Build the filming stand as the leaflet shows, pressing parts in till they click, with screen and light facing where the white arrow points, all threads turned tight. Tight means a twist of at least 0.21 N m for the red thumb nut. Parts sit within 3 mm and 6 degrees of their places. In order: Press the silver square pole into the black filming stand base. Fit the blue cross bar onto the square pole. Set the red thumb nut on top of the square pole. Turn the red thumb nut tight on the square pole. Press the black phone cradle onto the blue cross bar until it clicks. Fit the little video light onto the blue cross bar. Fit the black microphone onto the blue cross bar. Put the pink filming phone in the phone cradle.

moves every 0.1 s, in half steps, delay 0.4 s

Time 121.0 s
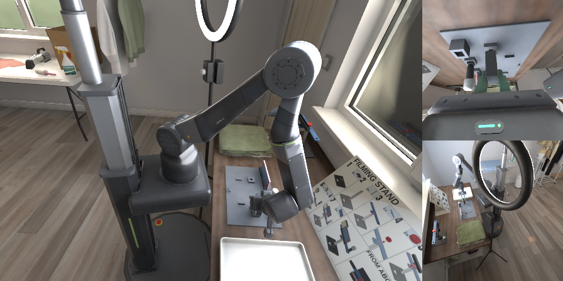C535 R557663379502576566400500503021e544528361

R504490522
R511478543
R517468564
R521462578
R527458589
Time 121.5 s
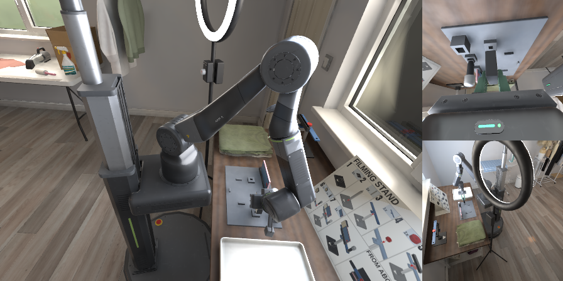C535 R557661378502575566400500503021e542526362

R532458594
R532458596
R534460596
R540462595
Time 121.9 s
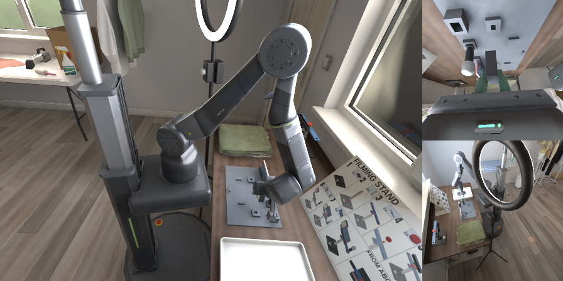C535 R560655391502576565400500503021e541521373

R542464596
R544466596502502500500
R546468594
R550470591
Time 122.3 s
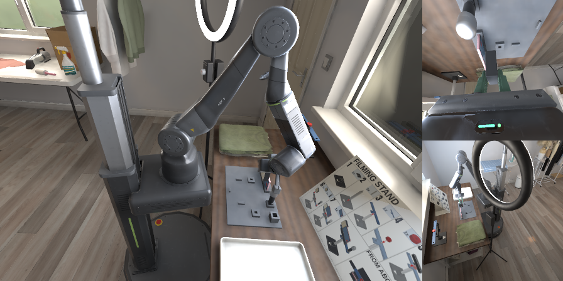C535 R568647411502576565400500502021e537514389

R550472593
R550474593
R552474593
R552474591
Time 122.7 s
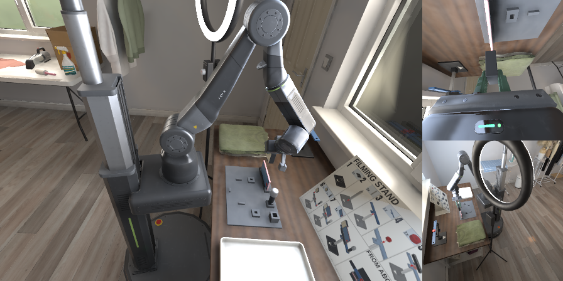C535 R577640432502576566400500503021e534511402

R552474591
R552472591
R552472593
R550474593500502498500
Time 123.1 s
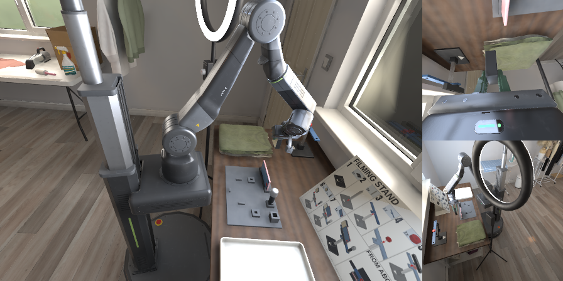C535 R589634453502575566400500503021e534512413

R550474591
R552472591
R552474591
R550474591
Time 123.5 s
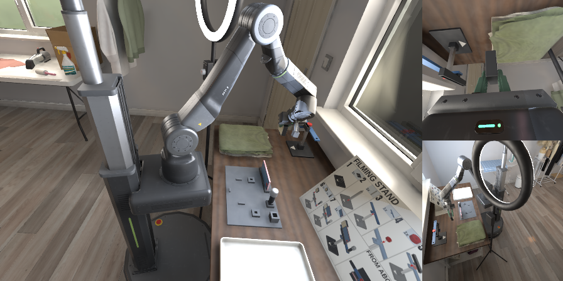C535 R600629473502576566400500503021e536515423

R550474591502502500500
R553476588
R557480586
R564492579
